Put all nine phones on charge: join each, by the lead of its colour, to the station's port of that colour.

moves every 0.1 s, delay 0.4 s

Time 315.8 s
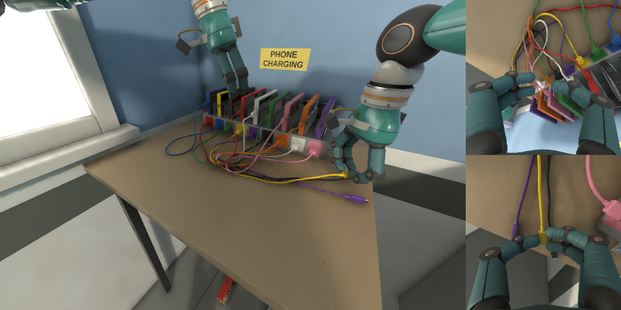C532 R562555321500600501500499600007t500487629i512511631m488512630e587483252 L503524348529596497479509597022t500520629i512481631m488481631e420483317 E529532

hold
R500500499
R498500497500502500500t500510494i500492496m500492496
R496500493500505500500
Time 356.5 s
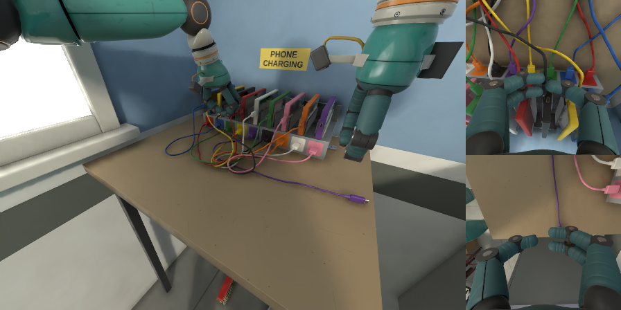C532 R545532304500600500553500585014t500484629i512515631m488515631e591487248 L495543373523595520418508556001t500511630i512494630m488492631e423490316 E529532

L502501506
L501501505
L501501504
L501501505
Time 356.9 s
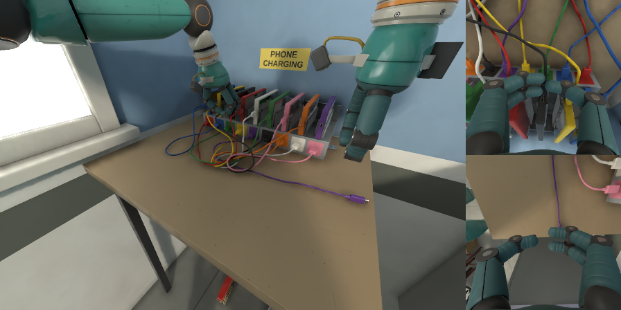C532 R545532304500600500553500585014t500484629i512515631m488515631e591487248 L494544377520596519417507556001t500511630i512494630m488492631e426489317 E529532

hold
hold
L498501500
L496501497
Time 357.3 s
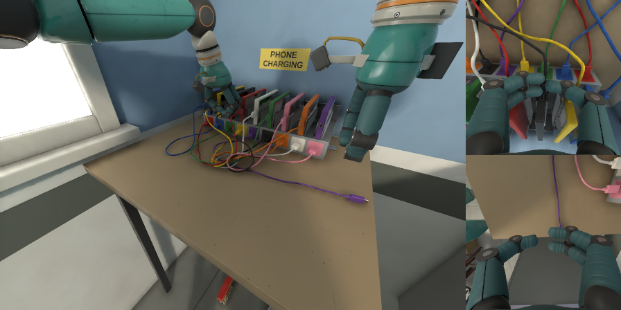C532 R545532304500600500553500585014t500484629i512515631m488515631e592487248 L495544378520596519417506555001t500511630i512494630m488492631e427489318 E529532

L496500497501501499500
L498499498503500498500
L499498500503500498500
hold
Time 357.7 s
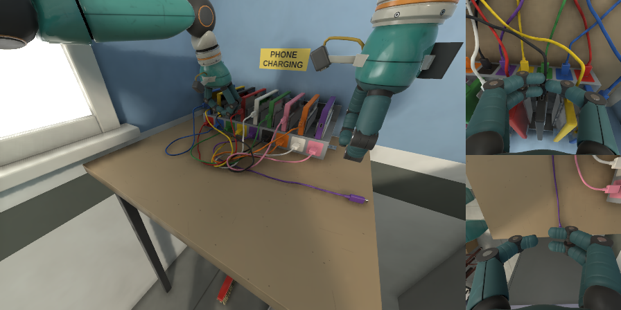C532 R545532304500600500553500585014t500484629i512515631m488515631e591487248 L494544377520596520417506555001t500511630i512494630m488492631e427489317 E529532

L501500501
L502500501
L502500502
L502500503
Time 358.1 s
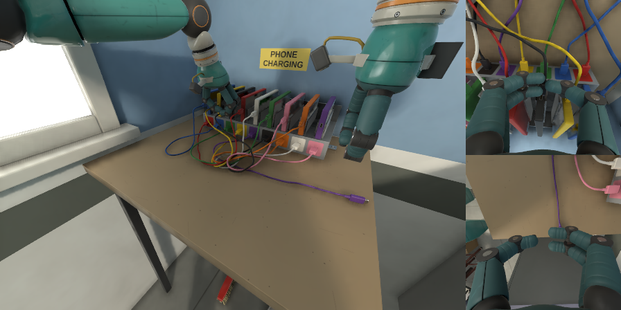C532 R545532304500600500553500585014t500484629i512515631m488515631e592487248 L493543377522595523417506556001t500511630i512494630m488492631e423490316 E529532

L502500503
L502500503
hold
hold
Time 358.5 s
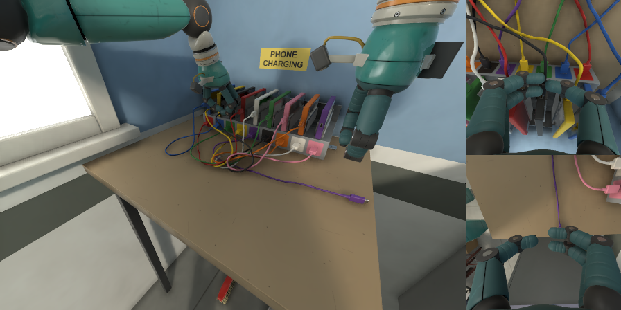C532 R545532304500600500553500585014t500484629i512515631m488515631e591487248 L494543378522595523417506556001t500511630i512494630m488492631e424490316 E529532

L499500500
L498500497
L498500497500501499500
L499499498501501499500
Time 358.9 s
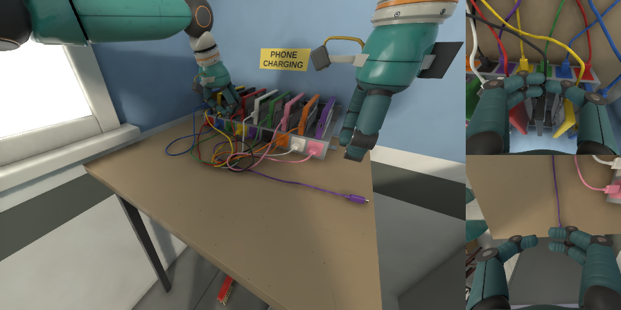C532 R545532304500600500553500585014t500484629i512515631m488515631e592487248 L494543378522595523417506555001t500511630i512494630m488492631e425490317 E529532

hold
hold
L501500502
hold
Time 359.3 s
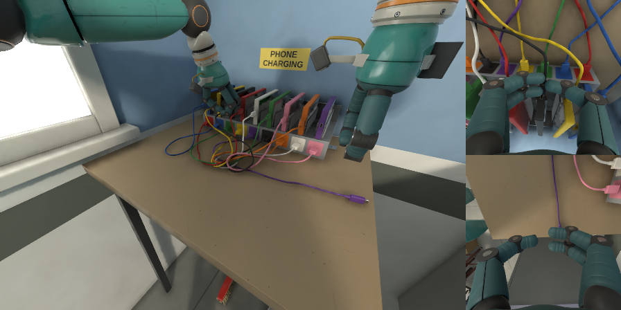C532 R545532304500600500553500585014t500484629i512515631m488515631e591487248 L494543377523595523417506556001t500511630i512494630m488492631e423490316 E529532

L502500503
L502500504
L502500503
L502500504
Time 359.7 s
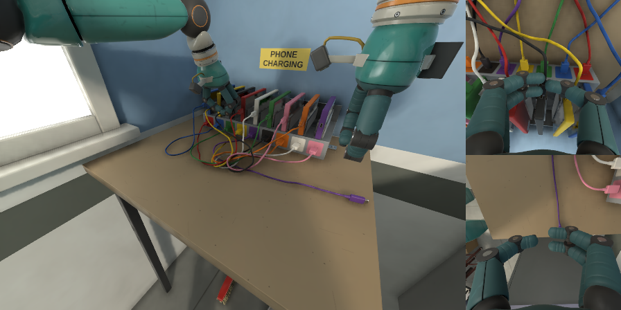C532 R545532304500600500553500585014t500484629i512515631m488515631e591487248 L494543377523594524418506556001t500511630i512494630m488492631e423490316 E529532

hold
L502500504501500499500
hold
hold
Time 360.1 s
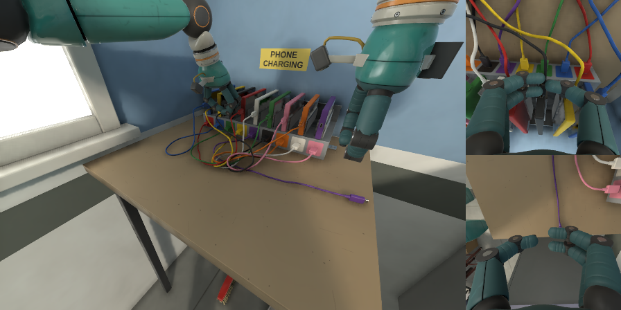C532 R545532304500600500553500585014t500484629i512515631m488515631e592487248 L494543378523595524417506556001t500511630i512494630m488492631e424490317 E529532

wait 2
L503500505
L504500506501500499500
L505500507502500499500
L505500508502501498500
L506500509502501498500
L506500510
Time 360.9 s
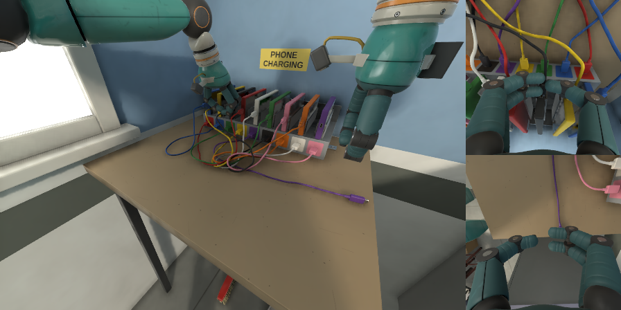C532 R545532304500600500553500585014t500484629i512515631m488515631e592487248 L495543378523594524417506556001t500511630i512494630m488492631e424490317 E529532

hold
hold
hold
L505500510499501496500
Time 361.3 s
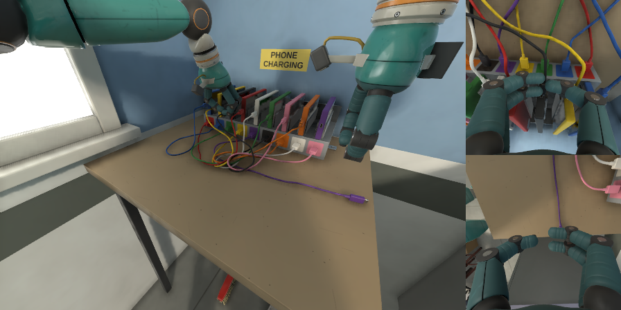C532 R545532304501600500553500585014t500484629i512515631m488515631e592487249 L495544379524594526417506556001t500511630i512494630m488492631e424490317 E529532

L505499509497501493500
L505499509498500493500
L505500509
L505500508503501502500
L505499508506501507500
L505499508506501509500
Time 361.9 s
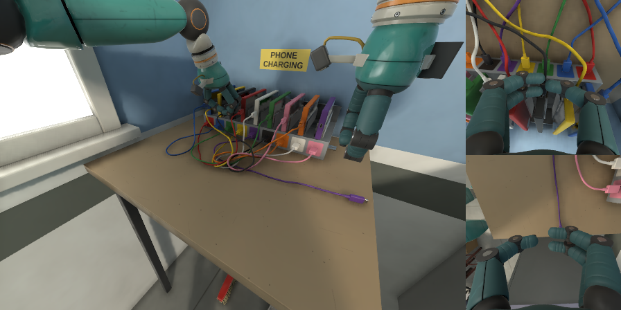C532 R545532304500600500553500585014t500484629i512515631m488515631e592487249 L495543379528593524417510555001t500511630i512494630m488492631e423491316 E529532

L505499508505501507500
L505499507503501504500e508494503
L505499507501501500500
L505499508499500495500
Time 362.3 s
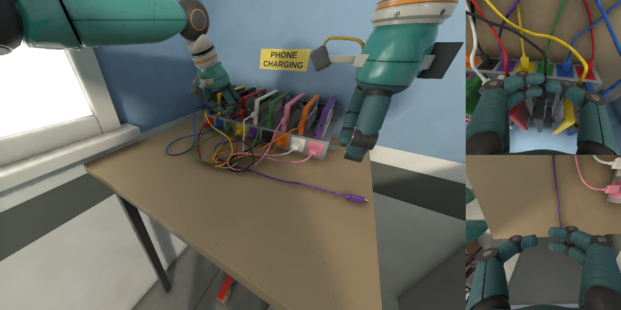C532 R545532304500600500553500585014t500484629i512515631m488515631e592487249 L495544378525593527417506555001t500511630i512494630m488492631e423491316 E529532

L505498508497500492500
L505498508497500494500
hold
hold
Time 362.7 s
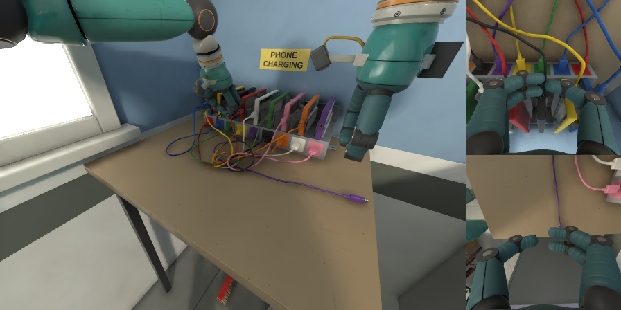C532 R545532304501600500553500585014t500484629i512515631m488515631e592487249 L495544379518594530417498556001t500511630i512494630m488492631e424489317 E529532

L505499509499501496500
L506499510498501493500
L506499510499500493500
L506500511
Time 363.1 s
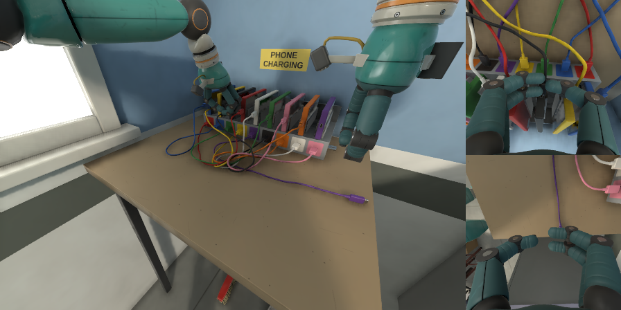C532 R545532304500600500553500585014t500484629i512515631m488515631e592487249 L495543379524593526417506556001t500511630i512494630m488492631e423490317 E529532

L507500511504501501500
L507499512507501506500
L507499511507501508500
L507498511506501507500
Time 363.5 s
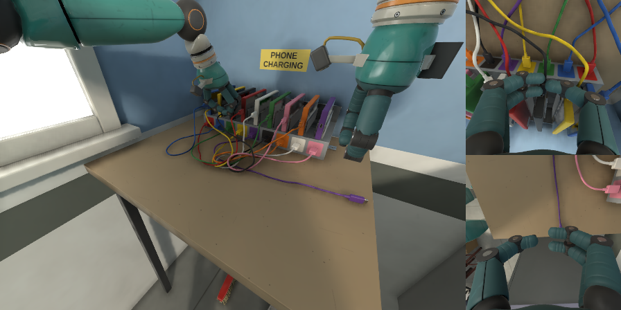C532 R545532304501600500553500585014t500484629i512515631m488515631e592487249 L495543379530592524418512555001t500511630i512494630m488492631e422491316 E529532

L507498511504501504500
L507498511501501500500
L507498511498501495500
L507498511497500492500
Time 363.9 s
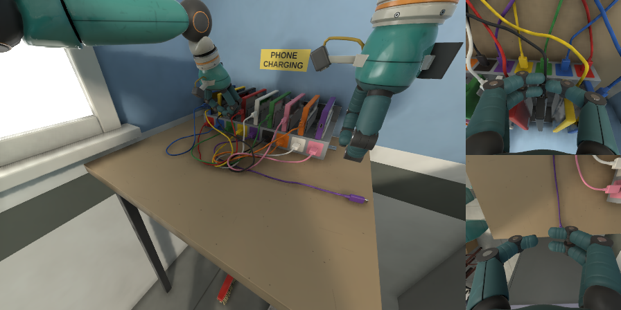C532 R545532304501600500553500585014t500484629i512515631m488515631e592487249 L495544379522593530417502556001t500511630i512494630m488492631e423490317 E529532

L507498511498500494500
hold
hold
L505499509500501499500
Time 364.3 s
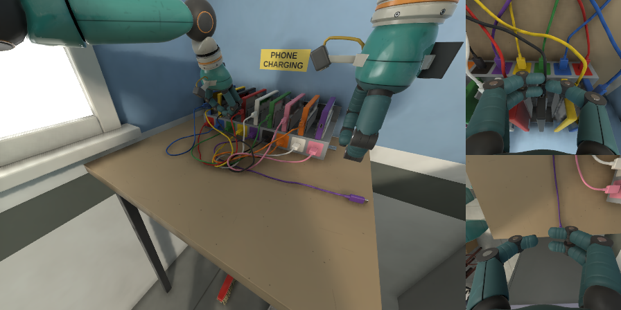C532 R545532304501600500553500585014t500484629i512515631m488515631e592487249 L495544379521593530417500556001t500511630i512494630m488492631e424490317 E529532

L504500507498501500500
L501501502495501502500
L498502497493501504500
L497503492494500503500
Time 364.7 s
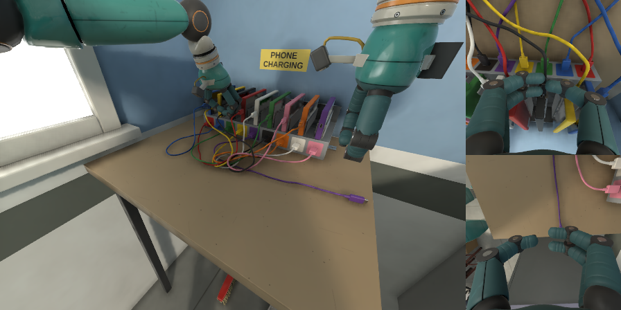C532 R545532304501600500553500585014t500484629i512515631m488515631e592487249 L495544379525593528417505556001t500511630i512494630m488492631e423490317 E529532

L498502488496500502500
L499499489
L500500493
hold
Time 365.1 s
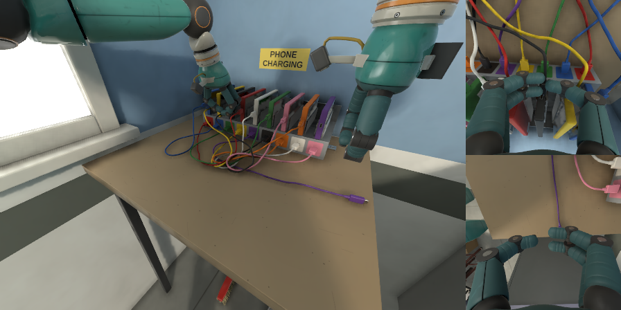C533 R545532304500600500553500585014t500484629i512515631m488515631e591487248 L494544377521595521417506556001t500511630i512494630m488492631e424489316 E529532

L500500500
hold
hold
L501499501500500501500
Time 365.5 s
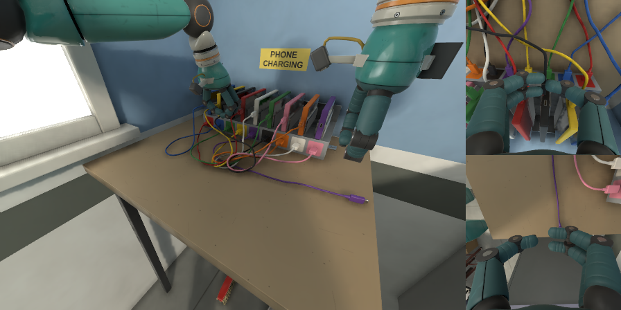C532 R545532304500600500553500585014t500484629i512515631m488515631e591487248 L494544373520596519417506556001t500511630i512494630m488492631e423489316 E529532

L501498503500500502500
L502496506500499503500
L503495508501499504500
L503496508500499504500
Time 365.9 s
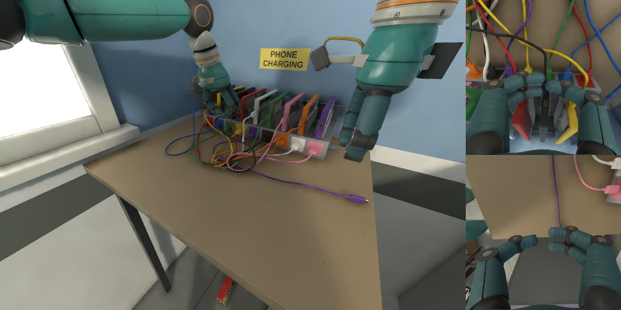C532 R545532304500600500553500585014t500484629i512515631m488515631e592487248 L494544373519596519417506556001t500511630i512494630m488492631e424489316 E529532

L503498507
L503499505500500501500
L503500504
hold
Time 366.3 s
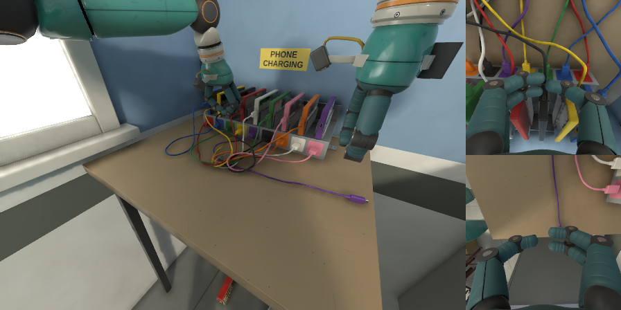C532 R545532304500600500553500585014t500484629i512515631m488515631e591487248 L495543376515597520416502555001t500511630i512494630m488492631e427488318 E529532

L502500503
hold
hold
hold
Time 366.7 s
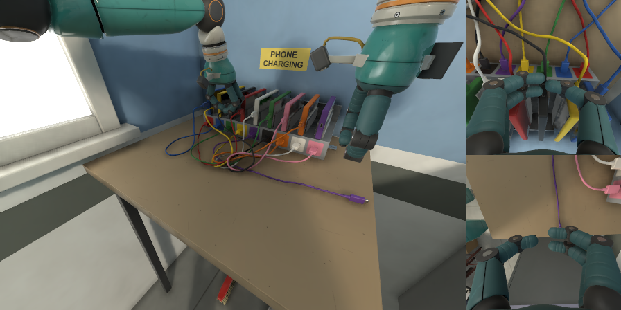C532 R545532304500600500553500585014t500484629i512515631m488515631e592487248 L496542378513597519416500554001t500511630i512494630m488492631e431487318 E529532

L502500503501500499500
hold
L503500505501500499500
L504500506502500499500
L504500506
